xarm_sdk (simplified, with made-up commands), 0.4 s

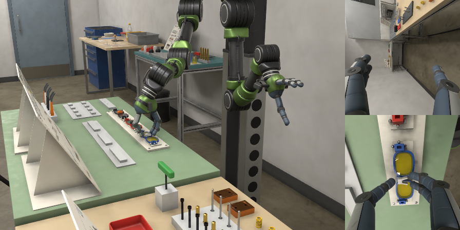R 539 311 922, -3 -2 -100, -100 -8 3, 30, tips 0 -24 146, 12 23 146, -12 23 147. L 163 691 1086, 17 94 -31, -5 -31 -95, 126, tips 0 75 145, 12 -74 147, -12 -74 147. Base. Camera 1010 1641 1429, -38 -88 -30, -91 40 -2
right.set_servo_cartesian([539.4, 310.6, 922.3, 178.1, -1.1, -85.6])
right.set_gripper_position(201)
right.move_thumb(0.0, -24.0, 145.8)
right.move_index(11.5, 22.7, 146.4)
right.move_middle(-11.5, 23.1, 146.9)
left.set_servo_cartesian([162.7, 690.5, 1086.4, -108.1, 0.0, -10.0])
left.set_gripper_position(850)
left.move_thumb(0.0, 75.2, 145.4)
left.move_index(11.5, -74.0, 146.6)
left.move_middle(-11.5, -74.0, 146.6)
base.move(0.0, 0.0, 0.0)

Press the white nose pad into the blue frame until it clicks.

right.set_servo_cartesian([522.8, 309.5, 931.4, 179.5, -0.4, -87.8])
right.set_gripper_position(199)
right.move_thumb(0.0, -24.0, 145.7)
right.move_index(11.5, 22.9, 146.4)
right.move_middle(-11.5, 22.9, 146.9)
left.set_servo_cartesian([162.6, 690.4, 1086.5, -108.2, 0.0, -10.0])
left.move_index(11.5, -74.1, 146.5)
left.move_middle(-11.5, -74.1, 146.5)
base.move(0.0, 0.1, 0.0)
